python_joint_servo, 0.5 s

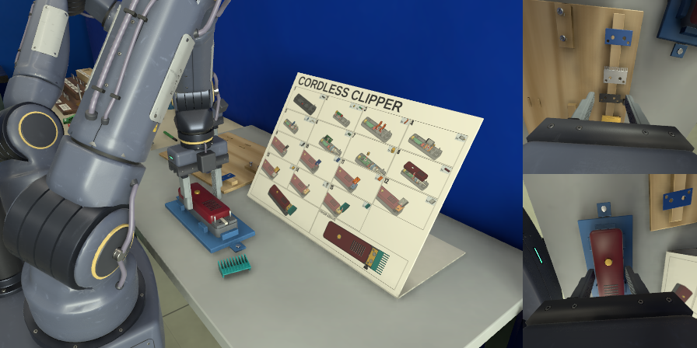R joints -31 40 13 112 -32 47 -22, 336 28 49, 0 0 -100, 100 0 0, 56. L joints 22 31 27 105 -42 55 124, 448 240 48, 0 0 -100, -100 -9 0, 55. Torso joints 532. Base. Camera 17 -665 469, 50 74 -44, 82 -57 -3
right.servo_j([-0.542, 0.698, 0.220, 1.958, -0.559, 0.824, -0.391])
right.gripper.move(0.056)
left.servo_j([0.387, 0.546, 0.463, 1.841, -0.740, 0.955, 2.168])
left.gripper.move(0.055)
torso.move(0.532)
base.move(0.000, 0.000, 0.000)

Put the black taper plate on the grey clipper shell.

right.servo_j([-0.539, 0.627, 0.251, 1.937, -0.512, 0.914, -0.419])
right.gripper.move(0.060)
left.servo_j([0.388, 0.545, 0.463, 1.844, -0.741, 0.953, 2.169])
